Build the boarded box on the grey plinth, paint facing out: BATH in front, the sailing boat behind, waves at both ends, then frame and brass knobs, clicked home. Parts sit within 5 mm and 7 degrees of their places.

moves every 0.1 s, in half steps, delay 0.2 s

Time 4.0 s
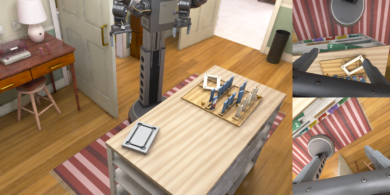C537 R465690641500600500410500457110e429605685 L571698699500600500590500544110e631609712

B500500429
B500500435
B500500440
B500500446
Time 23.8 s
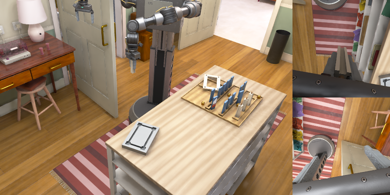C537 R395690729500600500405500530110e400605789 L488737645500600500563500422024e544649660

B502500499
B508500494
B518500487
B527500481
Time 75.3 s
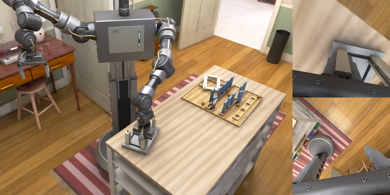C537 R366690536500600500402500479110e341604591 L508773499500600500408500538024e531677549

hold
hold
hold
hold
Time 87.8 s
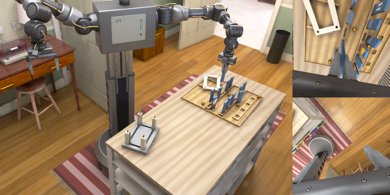C537 R382677531500600500406500465110e348592582 L640731628500600500576500435008e630649685

Re502498501 L396498437500494500500e510480420
L396498435499492502500e506466406
L396496435499492502500e501456394
L397496437501492503500e494454386
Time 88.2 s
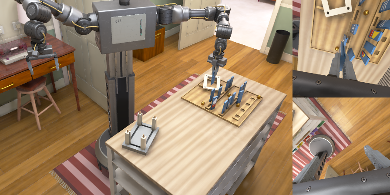C537 R382677531500600500406500465110e349592582 L620729616500600500579500438008e632647672

L397496437502494501500e487460378
L397496437500494500500e479470376
L397498437499492502500e468478375
L397498437499492502500e461480376
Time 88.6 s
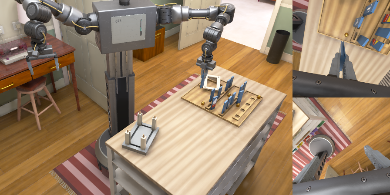C537 R382677531500600500406500465110e349592582 L602728604500600500582500442008e631639649

L399496438499492502500e449482377
L397498437500492500500e440486376
L400498437500492500500e434488384
L398496436499494502500e427486394
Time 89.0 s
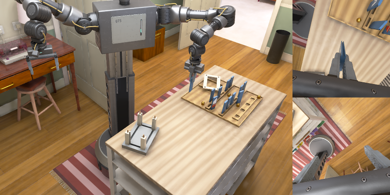C537 R382677531500600500406500465110e349591582 L579727590500600500585500447008e623635624

L397496437499494502500e423492401
L399496438499492502500e415494408
L401496439500492500500
L401496439500494500500
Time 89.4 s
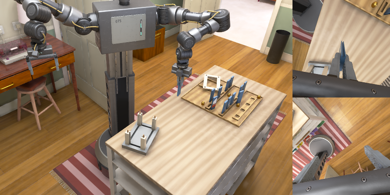C537 R382677531500600500406500465110e349592582 L559726577500600500587500451008e609633601

L399496438500494500500
L399496438499492502500
L399496438499492502500e403496445
L399498438499492502500e393480451
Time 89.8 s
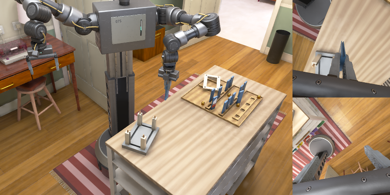C537 R382677531500600500406500465110e349592582 L541725567500600500589500455008e590633585

L400498437e389474458
L402500438498496499500e392488464
L406510442498496499500e399506470
L416522449e406516476
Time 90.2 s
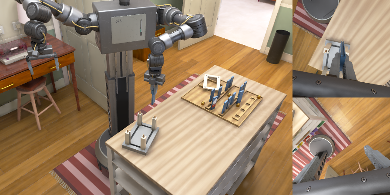C537 R382677531500600500406500465110e349592582 L518724552500600501592501460008e569630575

L439540461
L461554475e457548487
L481558488
L496550495
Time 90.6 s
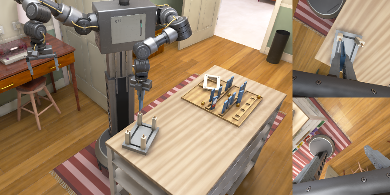C537 R382677531500600500406500465110e349592582 L501727542500600500592500462008e550633569

L503530499
hold
hold
hold
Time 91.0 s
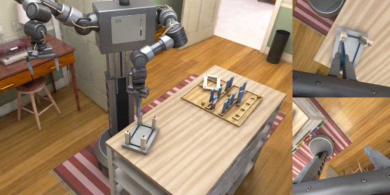C537 R382677531500600500406500465110e349592582 L499736540500600500592500462008e547642568

hold
L500506500
L499510497
L498512499
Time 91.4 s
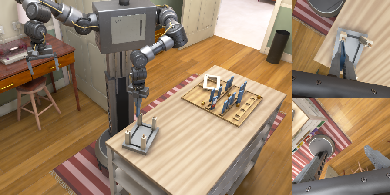C537 R382677531500600500406500465110e349592582 L499737541500600500592500462008e547642568

L498514499
L500516500
L500516500
L502512501
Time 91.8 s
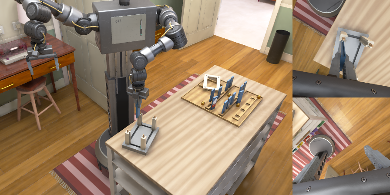C537 R382677531500600500406500465110e349592582 L499739540500600500592500462008e546643568

hold
hold
hold
L500520500
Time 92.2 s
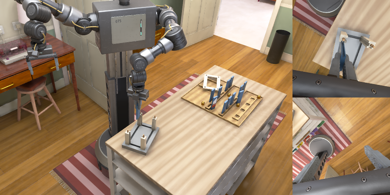C537 R382677531500600500406500465110e349592582 L499741540500600500592500462008e546645568

L500542500
L501566503
L502572501499498502500
L502564501
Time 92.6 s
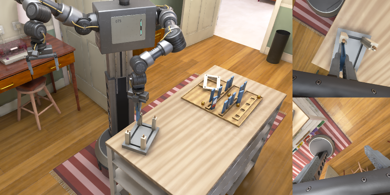C537 R382677531500600500406500465110e349592582 L499746540500600500592500462008e545648568

L502548501
L501538503
L499536502e490514502
L499534502e488512501
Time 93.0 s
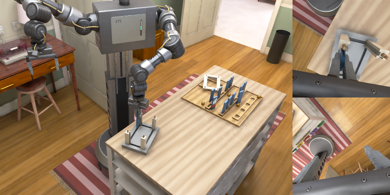C537 R382677531500600500406500465110e349592582 L499758540499600500593501463008e545657568

L500530500e493516501
L500524500
L500516500
L500508500
